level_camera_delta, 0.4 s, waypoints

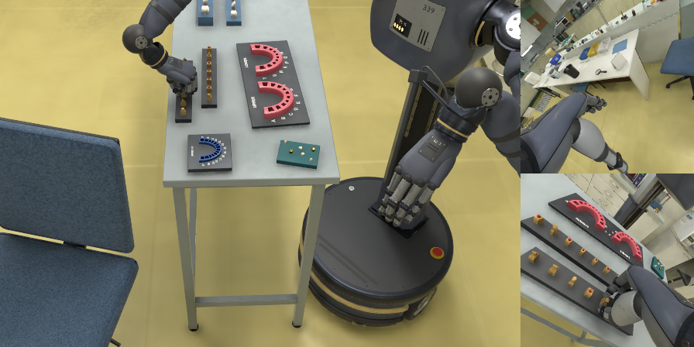R -177 1149 1303, 0 100 0, 100 0 6, 3, tips 15 34 124, 16 60 125, 6 44 74, -10 40 65, -22 39 59. L 287 844 701, 0 100 0, 73 0 69, 96, tips 15 12 123, 21 -106 124, 4 -106 125, -13 -107 122, -28 -104 102. Base. Camera 1178, 2 75 66, 100 -3 0

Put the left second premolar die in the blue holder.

R500497500500500500497t503522491i504479492m500500494r500500495l502500496 L500500500 B500500500
